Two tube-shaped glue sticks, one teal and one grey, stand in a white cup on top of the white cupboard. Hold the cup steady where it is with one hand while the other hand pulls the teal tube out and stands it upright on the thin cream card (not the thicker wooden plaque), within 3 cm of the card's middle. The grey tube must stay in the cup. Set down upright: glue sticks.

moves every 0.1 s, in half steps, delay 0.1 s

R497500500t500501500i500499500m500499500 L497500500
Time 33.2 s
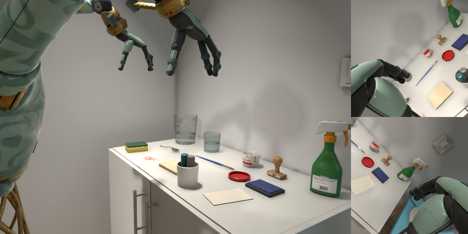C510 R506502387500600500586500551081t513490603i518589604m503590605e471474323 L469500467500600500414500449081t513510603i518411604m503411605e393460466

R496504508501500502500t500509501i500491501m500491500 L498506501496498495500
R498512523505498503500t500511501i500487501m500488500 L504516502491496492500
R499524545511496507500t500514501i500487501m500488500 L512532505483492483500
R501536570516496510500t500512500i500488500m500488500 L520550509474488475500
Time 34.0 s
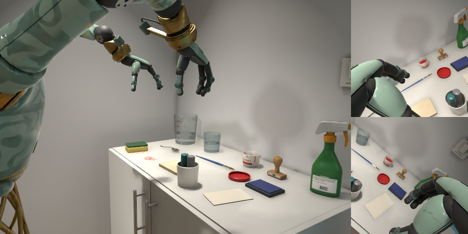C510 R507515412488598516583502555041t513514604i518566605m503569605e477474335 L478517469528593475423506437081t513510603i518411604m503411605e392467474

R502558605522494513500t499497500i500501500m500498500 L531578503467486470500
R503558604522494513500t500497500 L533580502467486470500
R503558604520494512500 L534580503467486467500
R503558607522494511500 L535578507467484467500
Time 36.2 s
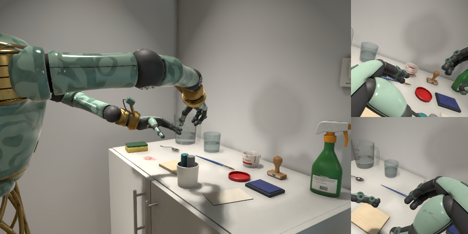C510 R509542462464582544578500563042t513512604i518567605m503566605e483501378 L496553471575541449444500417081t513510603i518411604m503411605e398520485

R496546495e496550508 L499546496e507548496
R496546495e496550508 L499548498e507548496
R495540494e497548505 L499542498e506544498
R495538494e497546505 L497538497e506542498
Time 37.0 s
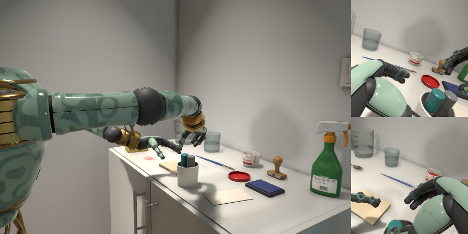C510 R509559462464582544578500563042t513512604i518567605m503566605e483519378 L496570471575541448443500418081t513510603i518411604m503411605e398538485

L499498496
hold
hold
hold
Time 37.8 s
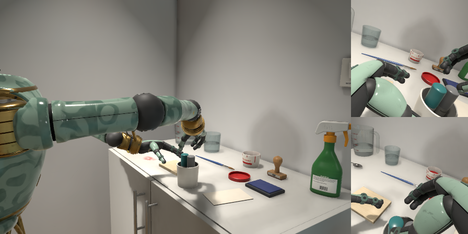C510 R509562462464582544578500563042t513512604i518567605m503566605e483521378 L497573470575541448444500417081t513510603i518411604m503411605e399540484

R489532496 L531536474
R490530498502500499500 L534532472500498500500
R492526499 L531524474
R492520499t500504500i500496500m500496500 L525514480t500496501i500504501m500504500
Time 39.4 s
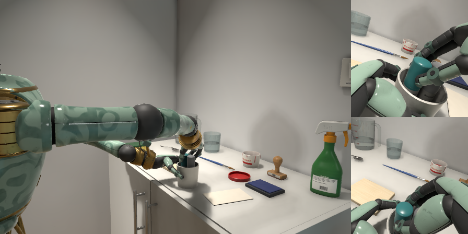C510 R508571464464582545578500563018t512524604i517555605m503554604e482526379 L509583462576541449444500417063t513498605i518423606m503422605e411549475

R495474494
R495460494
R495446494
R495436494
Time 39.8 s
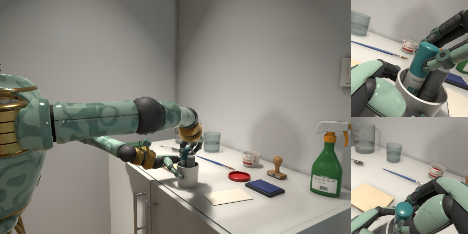C510 R508565464464582545578500563018t512524604i518555605m503554605e482523378 L509583462576541449444500417063t513498605i518423606m503422605e411549475

R493432495
R493432495
R493444495
R495462494
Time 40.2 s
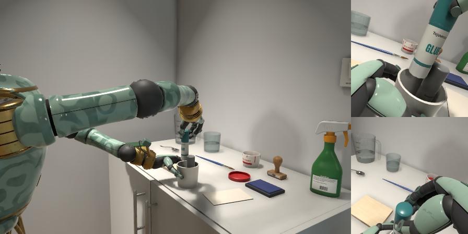C510 R507550464464582545578500563018t512524604i518555605m503554605e482515378 L509583462576541449444500417063t513498605i518423606m503422605e411549475

R496478495
hold
hold
R495500494
hold
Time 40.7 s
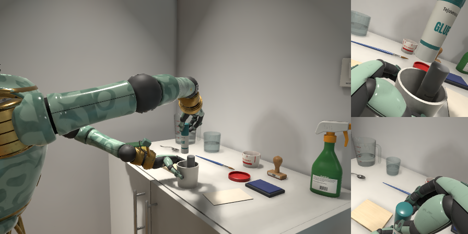C510 R507546464464582545578500563018t512524604i518555605m503554605e481512378 L509583462576541449444500417063t513498605i518423606m503422605e411549475

Rt503515496
hold
hold
R494500492
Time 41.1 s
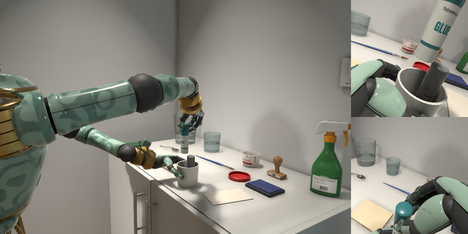C510 R507546464464582545578500563018t513524604i518555605m503554605e481512378 L509583462576541449444500417063t513498605i518423606m503422605e411549475

R491500489
hold
hold
hold
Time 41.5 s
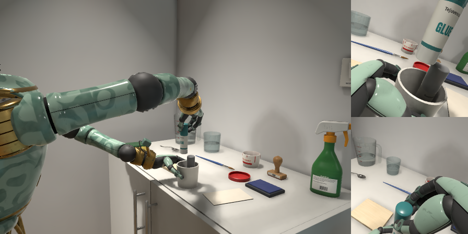C510 R507546463464582545578500563018t513524604i518555605m503554605e482511377 L509583462576541449444500417063t513498605i518423606m503422605e411549475

R504492489500504500500e501510502
R513484481500510500500
R532488466500518500500
R550492451500526500500
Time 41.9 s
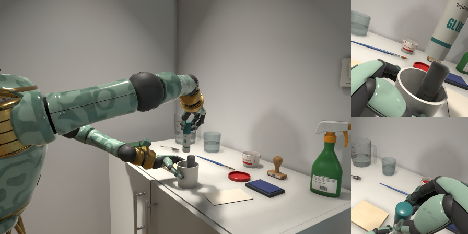C510 R509545461465582546580500560018t513524604i518555605m503554605e482511375 L509583462576541449444500417063t513498605i518423606m503422605e411549475

R564498439500528500500
R570502437502528499500
R570516437500528500500
R565530441499528498500
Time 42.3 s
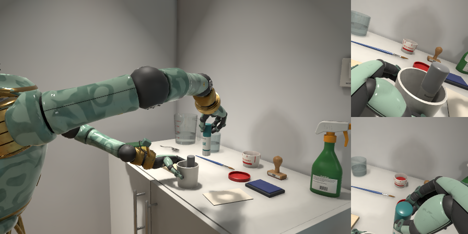C510 R525544449477582553591500541018t513524604i518555605m503554605e484509368 L509583462576541449444500417063t513498605i518423606m503422605e411549475

R553554451499530498500
R539574462500528500500t501515495e507536499
R520578478500520500500e506544508
R507574486500514500500
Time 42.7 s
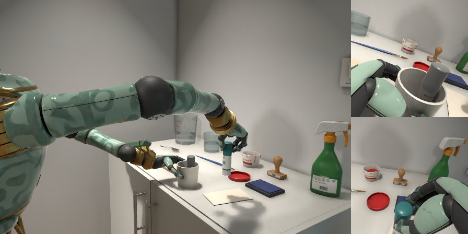C510 R537558439488582556598500521018t513524604i518555605m503554605e486513364 L509583462576541449444500417063t513498605i518423606m503422605e411549475

R499562493
R495550497499502498500
R493534498
R492518496
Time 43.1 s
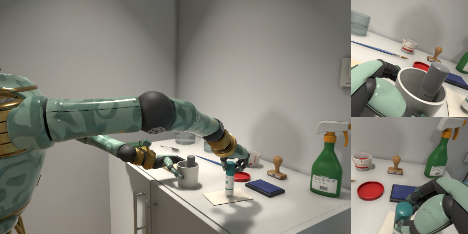C510 R539571439490582557599500517018t513524604i518555605m503554605e487519366 L509583462576541449444500417063t513498605i518423606m503422605e411549475

R492508496
hold
hold
hold
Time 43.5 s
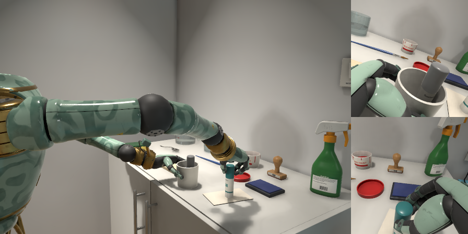C510 R539572439491582557599500516018t513524604i518555605m503554605e487521367 L509583462576541449444500417063t513498605i518423606m503422605e411549475

Rt500507498i500494498m500498499 Lt501492500i499505500m500502500
Rt499500500i500499500m500499500 Lt499500500i500500501m500500501
Rt500499500i500502500m500502500 Lt500501500i500499500m500498500
Rt500498500i500503500m500503500 Lt500502500i500498500m500497500
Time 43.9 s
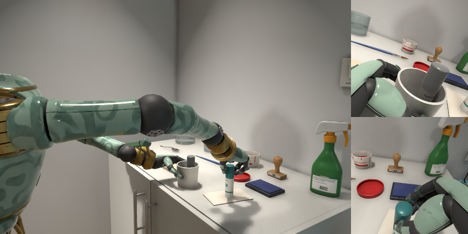C510 R539572439491582557599500516019t513523604i518555605m503554604e487521367 L509583462576541449444500417065t513499605i518422606m503421605e411549475

Rt500497500i500504500m500505500 Lt500503501i500497500m500496500
Rt500492500i500508500m500508500 Lt500508499i500492499m500492500
Rt500490500i500509500m500510500
Rm500508501
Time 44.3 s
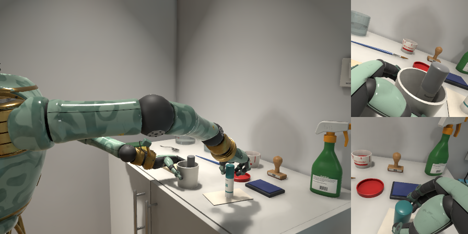C510 R539573439491582557599500516032t513517604i518562605m503561605e487521367 L509583462576541449444500417078t513505605i518415605m503415606e411549475

Li500498500
Lt500501500
Lt500501500
hold
R493494495t500494500i499506500m500506500 L493494501t500502500i500499500m500498500
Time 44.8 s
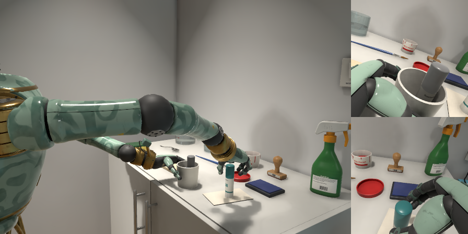C510 R539572439491582557599500516044t513511604i518567605m503567606e487521367 L509583462576541449444500417081t513509604i518412605m503412606e411549475

R493484495 L487488506
R492468494i500505500 L475478513
R492450491i500502500 L461468522
R493432482 L447454534
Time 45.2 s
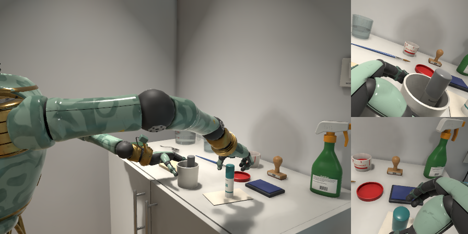C510 R539567438491582557599500516054t513506604i518573605m503573606e487518366 L505580464576541449444500417081t513510603i518412605m503411606e408547478

R494416474 L434442542
R495422473 L438446538
R498446478 L456460526
R498472486 L475478513
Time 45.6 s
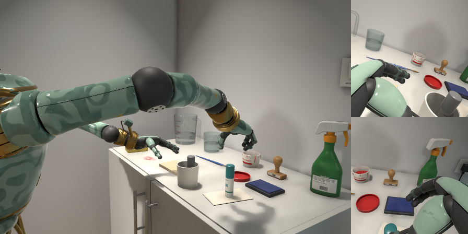C510 R539551434491582557599500516055t513505604i518573605m503573606e486509360 L492568473576541449444500417081t513511603i518412605m503410606e396537486

R499490493
hold
hold
hold
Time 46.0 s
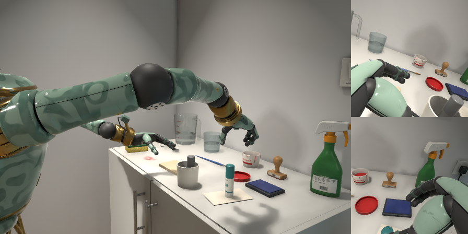C510 R539549433491582556599500516055t513505604i518573605m503573606e486508359 L491567474576541449444500417081t513511603i518412605m503410606e392535487

hold
hold
R493498498 L497498500
hold
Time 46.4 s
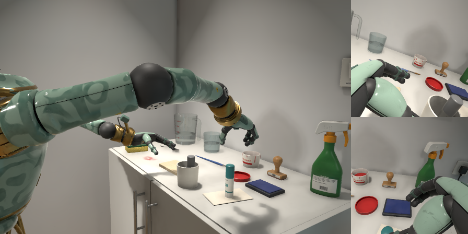C510 R539549433491582557599500516055t513505604i518573605m503573606e486508359 L491567474576541449444500417081t513511603i518412605m503410606e392535487

hold
L497500497
hold
hold
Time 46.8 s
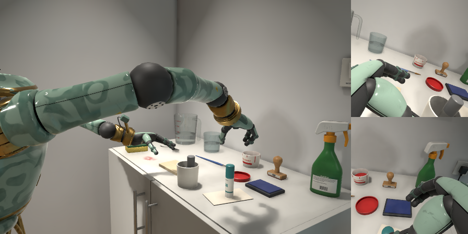C510 R539549433491582556599500516055t513505604i518573605m503573606e486508359 L490567474576541449444500417081t513511603i518412605m503410606e392535487

hold
hold
hold
hold
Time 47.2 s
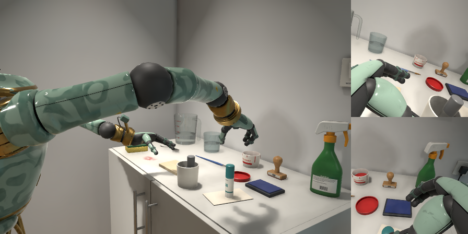C510 R539549433491582557599500516055t513505604i518573605m503573606e486508359 L490567474576541449444500417081t513511603i518412605m503410606e392535487

done
